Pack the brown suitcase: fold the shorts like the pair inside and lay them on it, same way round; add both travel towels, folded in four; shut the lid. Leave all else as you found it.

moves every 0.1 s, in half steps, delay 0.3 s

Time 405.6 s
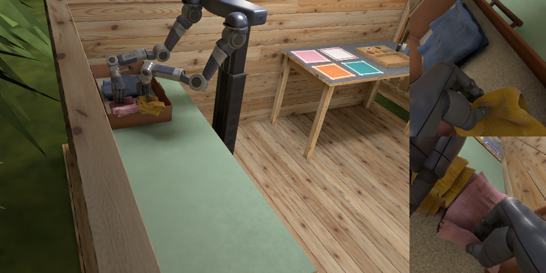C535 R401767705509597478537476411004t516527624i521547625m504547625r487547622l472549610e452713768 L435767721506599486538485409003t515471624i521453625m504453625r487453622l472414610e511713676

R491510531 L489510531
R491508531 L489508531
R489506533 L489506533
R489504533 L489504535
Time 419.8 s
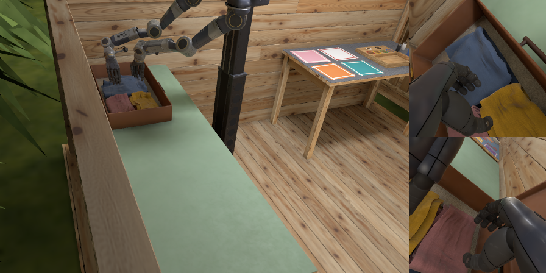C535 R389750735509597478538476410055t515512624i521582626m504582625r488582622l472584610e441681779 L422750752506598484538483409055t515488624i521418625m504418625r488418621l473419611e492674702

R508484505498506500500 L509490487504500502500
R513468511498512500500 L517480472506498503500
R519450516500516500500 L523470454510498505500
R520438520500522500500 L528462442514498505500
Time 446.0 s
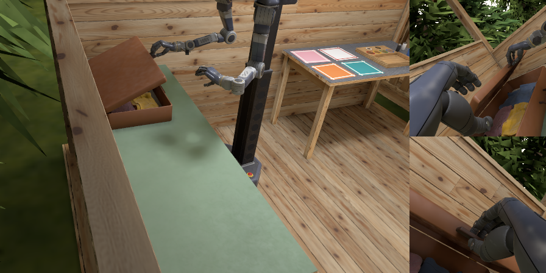C535 R441719771426560469445420477004t516537624i521556625m503556626r489556621l473553609e558700834 L516712685439564547551577461055t515488624i521418625m504418625r488418621l473419611e591705716

R515532513497500506500
R515532513495500506500
R515534513495502506500
R515534513497502506500e487500505
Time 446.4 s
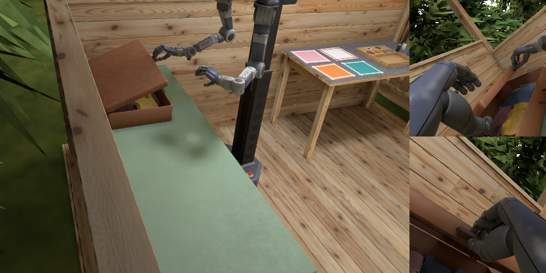C535 R444726772423555468449417478004t516537624i521556625m503557626r489556621l473553609e557699839 L516712685439564547551577461055t515488624i521418625m504418625r488418621l473419611e591705716

R513534513497500506500
R513536513497500506500t499518493r500501500
R513536513497500506500
R511536513497500506500t500518493i500493497m501497499r499499500
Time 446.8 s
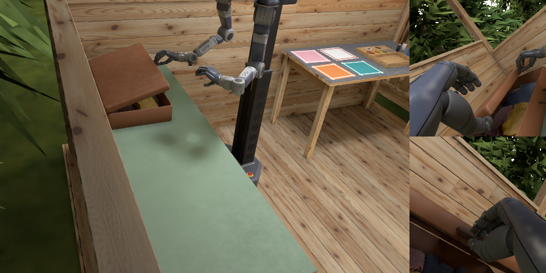C535 R446733773420551467453414480004t516537624i521556626m503557626r489556621l473553609e555699840 L516712685439564547551577461055t515488624i521418625m504418625r488418621l473419611e591705716

R511536513495502506500
R509536513495502506500
R509536511497502506500
R509536511497500506500
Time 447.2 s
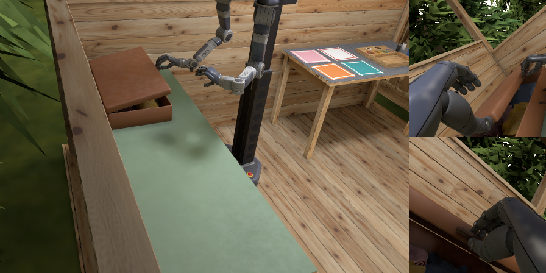C535 R448741774418545465458411482004t516537624i521556625m504557626r488557621l473553609e552700838 L516712685439564547551577461055t515488624i521418625m504418625r488418621l473419611e591705716

R507528511498500504500
R505520509498500502500
hold
R503504508
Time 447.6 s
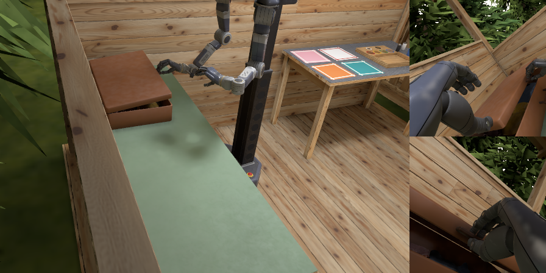C535 R450748775416540464463408484004t516537624i521556625m504557626r487556621l473553609e549702832 L516712685439564547551577461055t515488624i521418625m504418625r488418621l473419611e591705716

hold
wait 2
R503502508500502500500
R503506508
R505510509
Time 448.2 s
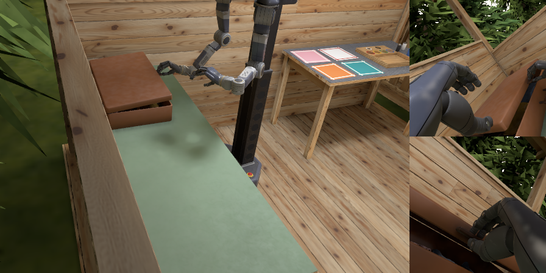C535 R450750775415539464464408485004t516537624i521556625m504557626r487556621l473553609e548703829 L516712685439564547551577461055t515488624i521418625m504418625r488418621l473419611e591705716

R505512511498500500500
R505512511498500502500
R503512510
R503512508500502502500
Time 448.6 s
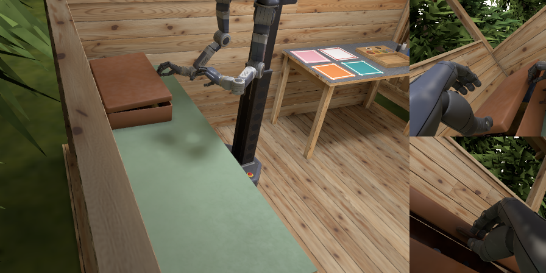C535 R450752775415538464465408485005t516537624i521556625m504557626r487556621l473553609e548704827 L516712685439564547551577461055t515488624i521418625m504418625r488418621l473419611e591705716

R503512510
R503512510498500500500
R503512510498500500500
R503514510
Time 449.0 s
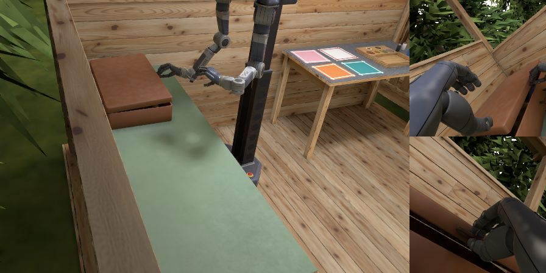C535 R450754775414536465467407486005t516537624i521556625m504557626r487556621l473553609e547704821 L516712685439564547551577461055t515488624i521418625m504418625r488418621l473419611e591705716

R505514511500502502500
R505514511t498518493i499493498m500496498r501498499
R505514509498500500500
R505514509498500500500
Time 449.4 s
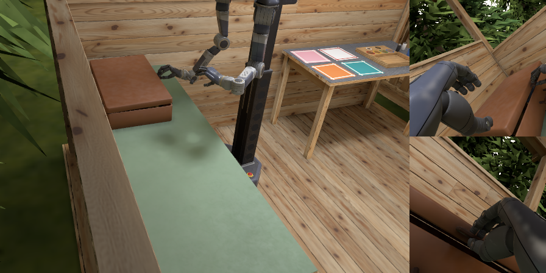C535 R451757775413534464468406486005t516537624i521557625m504557626r487556621l473553609e547705812 L516712685439564547551577461055t515488624i521418625m504418625r488418621l473419611e591705716

R503512508498500500500r500499500
R503512508
R503512508
R503512508
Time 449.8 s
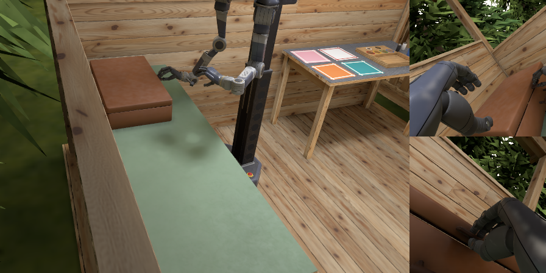C535 R451760775413533464470406487005t516537624i521557626m504557626r488556621l473553609e542704804 L516712685439564547551577461055t515488624i521418625m504418625r488418621l473419611e591705716

R501516508
R500498504500500500500i499489496m500493497r500497499
R499496506500500498500
hold
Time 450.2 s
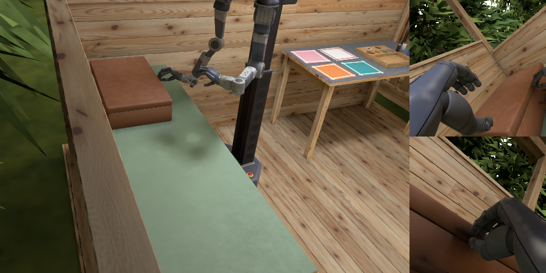C535 R451761775412532464471405487005t515539623i521559626m504560627r488558622l473553609e538704802 L516712685439564547551577461055t515488624i521418625m504418625r488418621l473419611e591705716

hold
R501500506
hold
R501500508498500498500
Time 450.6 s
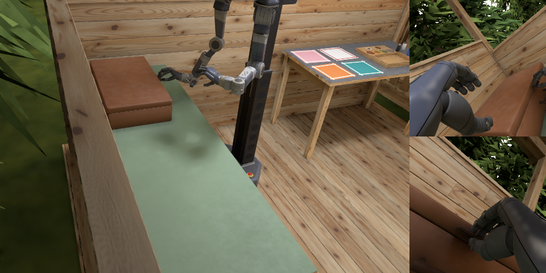C535 R451760775412532464471405487005t515538624i521558626m503558626r488557622l473553609e539704802 L516712685439564547551577461055t515488624i521418625m504418625r488418621l473419611e591705716

L502500504
R501504508e506504503 L502502504
R501506508e504506502 L502504504
R501508508e502506502 L502504504
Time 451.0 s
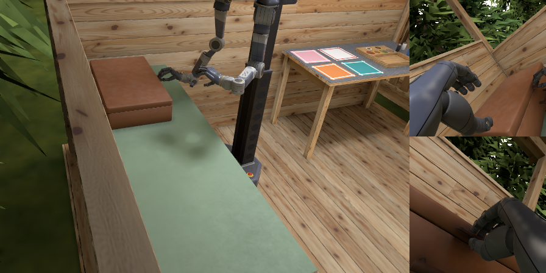C535 R451760775413532463471405487005t515538624i521558626m503558626r488557622l473553609e539704802 L516712685439564547551577461055t515488624i521418625m504418625r488418621l473419611e591705716

R501510508e502506502 L502504504
R501512508
L500500502
hold
